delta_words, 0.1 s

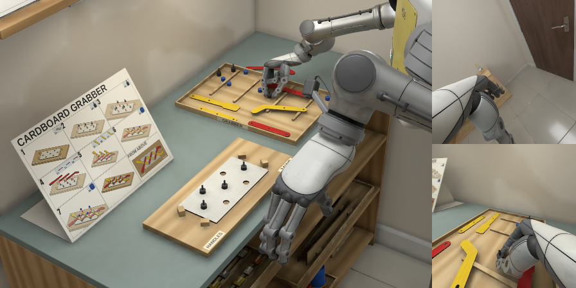R 133 1137 1875, -27 85 -45, -89 -5 45, 3, tips 16 37 134, 17 63 135, 7 49 67, -11 47 60. L 95 679 743, 0 100 0, 72 0 70, 104, tips 9 10 133, 25 -112 135, 6 -113 135, -11 -113 131. Base. Camera 1159, -2 58 82, 100 4 0

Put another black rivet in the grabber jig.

R left 1 up 1 near 2 tipnear 2 tipleft 1 close 3t501512496i502487496m500500501r500499500 L right 0 B500500500
